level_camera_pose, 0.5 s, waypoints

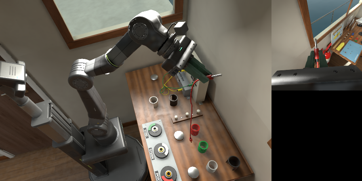R 135 433 360, 72 53 -45, -53 0 -85, 12. Camera 1940, -12 79 60, 99 16 0
R534608340572553455447500415012

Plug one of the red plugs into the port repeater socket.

R534608340572553455447500415000
